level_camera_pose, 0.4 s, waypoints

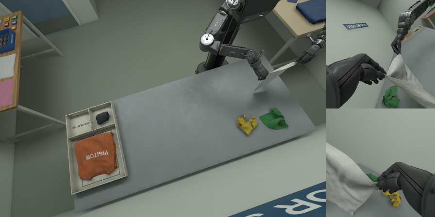R 636 926 563, 46 88 -10, 35 -29 -89, 0, tips 13 42 104, 20 43 106, 3 39 105, -10 39 102, -23 40 92. L 844 867 641, -36 86 -35, 61 50 61, 0, tips 12 -44 103, 19 -46 106, 3 -42 107, -11 -39 102, -23 -40 92. Base. Camera 1187, -6 93 35, 100 7 0
R659731391546588490535471411000t500500500i500500500m500500500r500500500l500500500 L711717410464586465561550561000t500500500i500500500m500500500r500500500l500500500 B500500500

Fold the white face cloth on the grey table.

R658725391526593473536465413000t507539471i494473484m502488493 L713722409461586468567550555000t508462471i495529483m502516490
